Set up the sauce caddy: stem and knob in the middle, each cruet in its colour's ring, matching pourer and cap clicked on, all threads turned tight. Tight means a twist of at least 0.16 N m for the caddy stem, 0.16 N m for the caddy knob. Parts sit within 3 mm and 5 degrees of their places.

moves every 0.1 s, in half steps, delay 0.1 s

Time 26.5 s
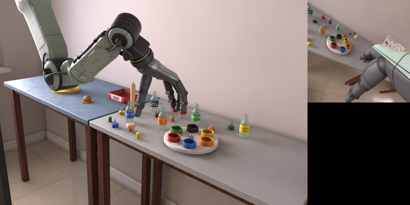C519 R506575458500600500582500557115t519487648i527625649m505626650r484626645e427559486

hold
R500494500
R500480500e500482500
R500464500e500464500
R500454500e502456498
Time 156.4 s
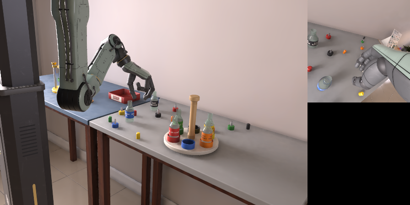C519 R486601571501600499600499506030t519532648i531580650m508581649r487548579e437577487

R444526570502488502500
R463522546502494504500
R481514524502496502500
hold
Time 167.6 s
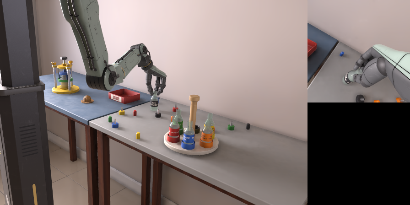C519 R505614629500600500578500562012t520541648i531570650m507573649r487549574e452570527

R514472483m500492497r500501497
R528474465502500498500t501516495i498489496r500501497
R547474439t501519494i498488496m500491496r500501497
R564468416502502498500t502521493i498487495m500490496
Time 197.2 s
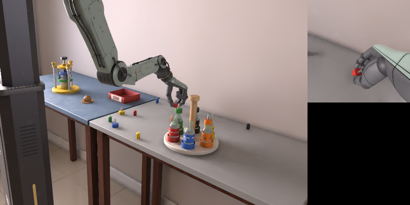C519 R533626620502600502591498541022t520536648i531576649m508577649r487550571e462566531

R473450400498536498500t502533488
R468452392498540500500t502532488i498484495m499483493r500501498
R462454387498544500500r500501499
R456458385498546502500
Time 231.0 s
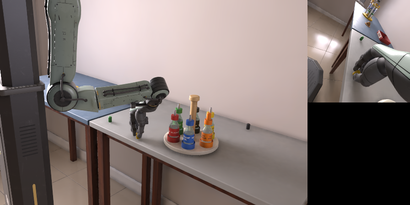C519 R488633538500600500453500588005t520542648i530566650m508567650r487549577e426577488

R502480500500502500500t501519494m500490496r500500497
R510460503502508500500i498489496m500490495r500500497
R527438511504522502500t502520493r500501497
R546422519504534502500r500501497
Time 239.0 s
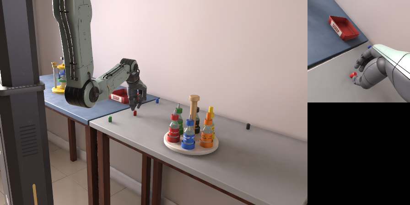C519 R480627606500600500534500594024t519535648i531578650m508577650r487549580e440577497

R500508500500502500500t500502500i500496500m500497500
R502522500t500504500i500495500m500496500
R502530500i500495500m500496500
R502526500502500500500t500503500i500494500m500496500
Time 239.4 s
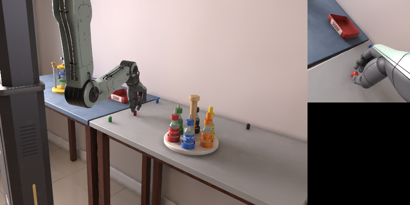C519 R480630606500600500535500594017t520537648i531574650m508574650r487549580e440577497

R500518500t500503500i500495500m500496500
Ri500494499m500496500
R500502500t500503500i500494499m500495500
R500500500t500499500i500497500m501500500
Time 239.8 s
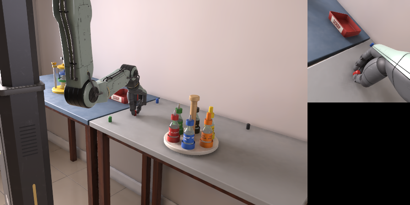C519 R480634606500600500535500594010t520540648i531567650m508570650r487549580e440577497

Rt501509498i499497499m500497498r500500499
Rt502519494i498493497m499493496r500500496
Rt503526490i497490495m499489494
Rt503523491i497489495m499489495r500500496
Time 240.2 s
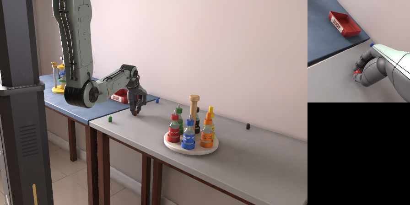C519 R480634606500600500535500594005t520543648i531566650m508569649r487549577e440577497

Rt503523492i497487495m499488495r500500497
R500492500t503522492r500500497
R500480498500502500500r500500497
R508468485500508500500r500501497
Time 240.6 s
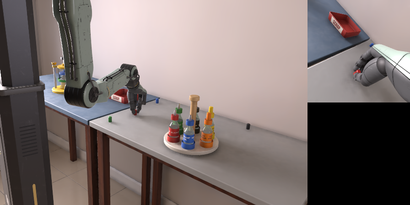C519 R480632606500600501535499594004t520544648i531566650m507568649r487549573e440577497

R522462464502520500500
R537456438504536498500r500501497
R548450415504550496500
R555446401504560496500
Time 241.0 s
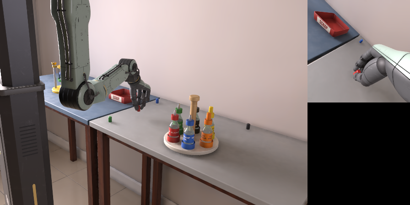C519 R486623596501600503554497584004t520544648i531566650m507568649r487550570e438577491

R556444398502564496500t502522492r500501498
R554444397498566498500
R552444395498570500500
R554446395498570500500
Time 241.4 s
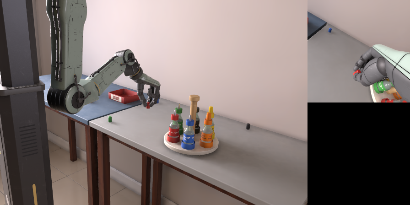C519 R498611574504600504587495549004t519544648i531566650m507568649r487551567e432577480

R558450396496570498500
R560454394496568500500
R564456394496566500500
R566462399496566500500
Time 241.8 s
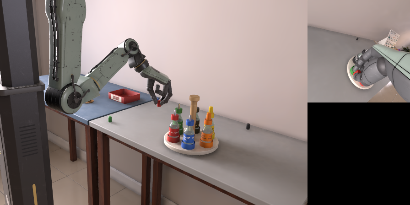C519 R511600550505600502600495499004t519544648i531566650m507568649r487551567e430576481

R563466402496564500500
R553474419496550500500
R536488446498534500500
R519498472498520500500
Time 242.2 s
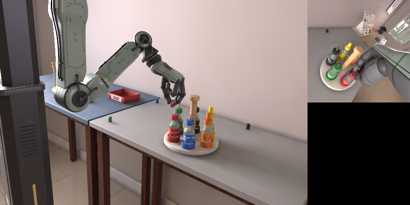C519 R524593531505600500591496459004t519544648i531566650m507568649r487551567e434577488

R507500489
hold
R500500500
R500500502498500500500
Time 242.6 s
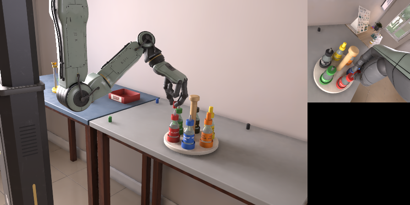C519 R525593528505600499588495454004t519544648i531566650m507568649r487551567e436577490

hold
R500500500
R500504498500500496500
R500510498505500491500
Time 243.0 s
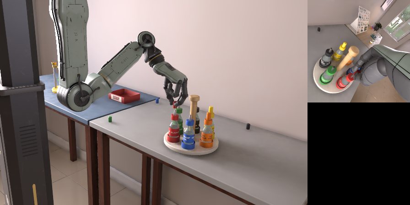C519 R525593528505600498588494453004t519544648i531566650m507568649r487551567e436577490

R500518498505498491500
R500528498
R500536500
R500540502
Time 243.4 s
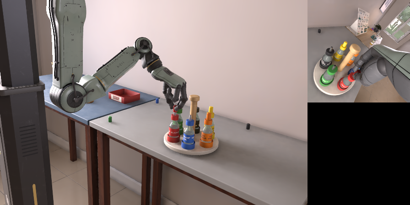C519 R525598528510600500588491454004t519544648i531566650m507568649r487551567e431577486

R500538502
R498536500
R498540500
R500538500
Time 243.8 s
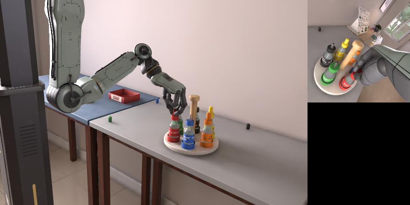C519 R525603528511599500588490454002t520545647i530563649m506569649r487551567e430577484

R500528500
R500514500
R500498500
R502484500
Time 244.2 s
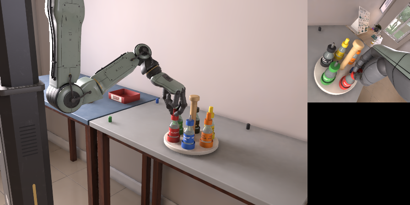C519 R525603528511599500588490454001t520546647i530563649m506569649r487551567e429577484

R502480500
R498484498
R498494498502500500500
hold
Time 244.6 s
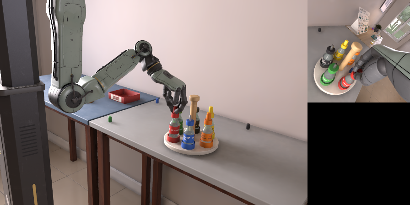C519 R525600528510599500588491454002t520546647i530563649m506569650r487551567e430577485

hold
hold
hold
R500510502t502517493i498492497m500489495r500501500
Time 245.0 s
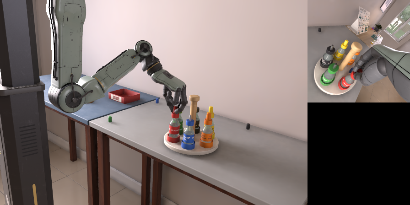C519 R525600528510600501588492454002t520546647i530563649m506569650r487551567e430577485

R500518502t501506498i499497499m500496498
R500514500t500499500i500500499m500501500r500499500
Ri500500499r500499500
Ri500501500m500501500
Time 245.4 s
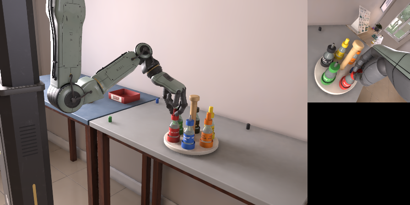C519 R525603528510600501588492454004t520544648i531564649m506570650r487551567e430577485

Rt500499500m500501500
R500500500t500498500i499502500m500503500
Rt500492500i500509500m501507500r500499503
Rt500492501i501514501m501509500r500499506
Ri500515501m502508500r500500508
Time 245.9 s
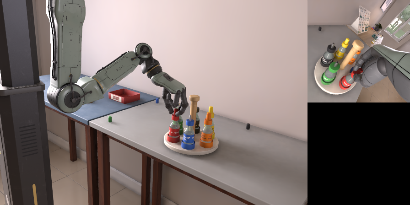C519 R525603528510600501588492454016t520539648i531570649m506577650r487550569e430577485

Rt500497501i499511501r500499507
Ri499502500m501499500r500499506
Rt500499500i500497500m500496500
Ri500496500m500496500
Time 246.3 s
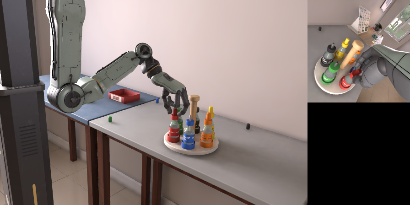C519 R525603528510600501588492454028t519534649i530582650m508581650r487549578e430577485

Ri500497500r500500501
hold
hold
R500478500
R498458502
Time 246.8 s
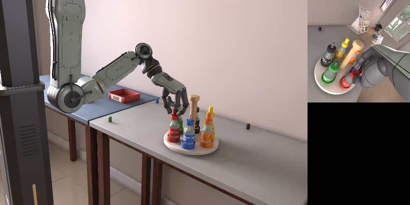C519 R525603528510600501588492454025t519534649i530578650m508578650r487549579e430577485

R491456507500498502500
R480466514500492504500
R454480533499482506500
R430492553499472508500
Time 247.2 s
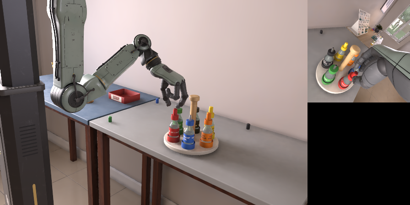C519 R523594530509600501590493456025t519534649i530578650m508578650r487549579e432577486

R416504565497468510500
R409516572497466512500
R409524574499466508500
R413530575499470506500
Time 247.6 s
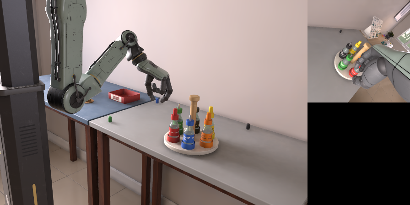C519 R505594543503600500598497478025t519534649i530578650m508578650r487549579e431577482

R413538575500470504500
R415546575502470502500
R415554573502466502500
R414558569502460504500
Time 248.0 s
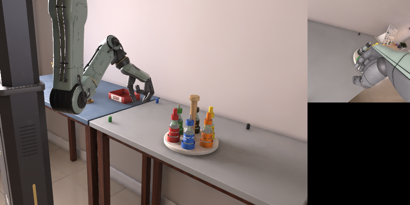C519 R486602560502600499600498501025t519534649i530578650m508578650r487549579e434576478

R413560563502452504500
R411560559502446502500
R410562552502444502500
R414562547502444502500
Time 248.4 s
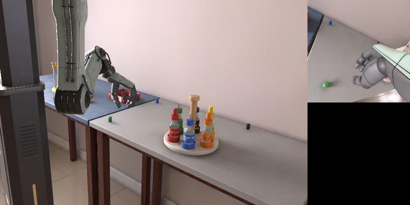C519 R467615574501600499593499536025t519534649i530578650m508578650r487549579e438576476

R434552535502454504500
R457540523502470504500
R479522512504484502500
hold
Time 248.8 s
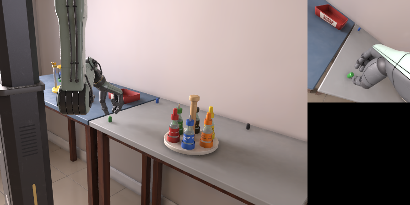C519 R452626582501600499576500564025t519534649i530578650m508578650r487549579e440576474

hold
R500502498
R500504500t500501500i500499500m500499500
R500514500t500504500i500496500m500495500
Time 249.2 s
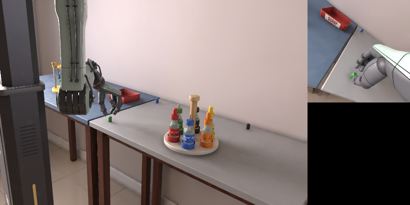C519 R451627582500600500575500566025t519534649i530578650m508578650r487549579e440576473

R502526500i500495500
R502530500t500505500i500495500m500495500
R500526498498502500500t500504500i500495500m500495500
R500514500t500504500i500495500m500495500
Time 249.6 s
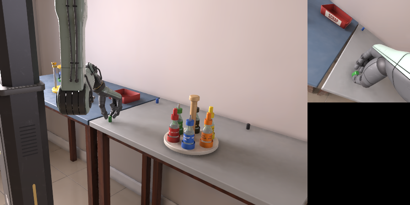C519 R451632582500600500575500566016t520538649i530573650m508573650r487549579e440576473

R500504500500500500500t500504500i500495500m500495500
Rt500502500i500495500m500495500
Rt500503499i500498499m500498499
Rt501514496i499495498m500495497r500500498
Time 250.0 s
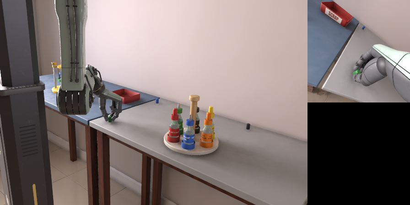C519 R451634582500600500575500566008t520541649i531568650m508568650r487549579e440576474

Rt502524491i498491496m499491495r500500496
Rt503526490i498488495m499488494
Rt502524490r500500497
R500498500t502524491i497487495m500487494r500500497
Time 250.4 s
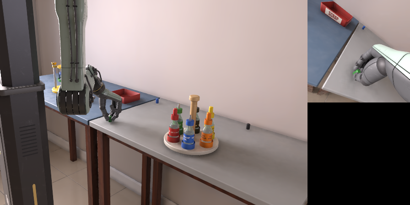C519 R451634582500600500575500566004t520544648i531568650m507568650r487549576e440576473

R500486500r500500497
R504472500r500500497
R525462497502502498500r500501497
R549452493502506498500
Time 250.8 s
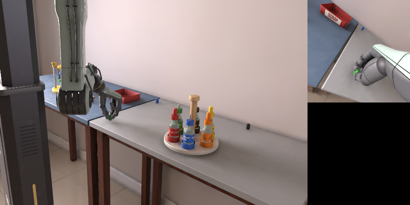C519 R452631582500600500575500566004t520544648i531568650m509568650r487549572e440576473

R576442488504508496500r500501497
R596434487505508494500
R599436483503506494500
R597440481502506496500r500502499
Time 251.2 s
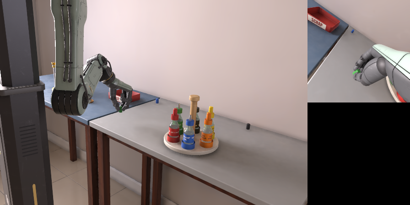C519 R467618580502600503578497562004t520544648i531568650m509568650r487550569e436575472

R591450474
R582462467500500498500
R577470460
R575472456500498498500
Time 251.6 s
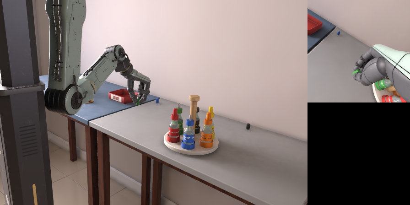C519 R487607574503600504580495560004t520544648i531568650m509568650r487552568e430576475

R574474454498496498500
R570476453498496498500
R572476452500496498500
R574474450
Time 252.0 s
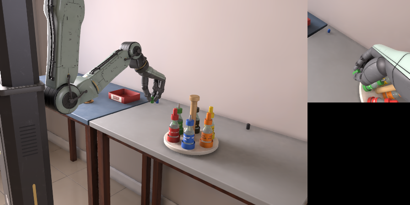C519 R504601564503600504578495563004t520544648i531568650m509568650r487552568e427576480

R576472448498498498500
R580472447
R578474446498498500500
R561484458
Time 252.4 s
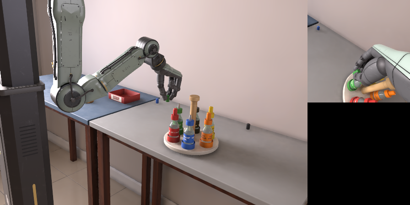C519 R521595553504600504576494564004t520544648i531568650m509568650r487552568e432577488

R539494474
R515500490
R502500498
hold
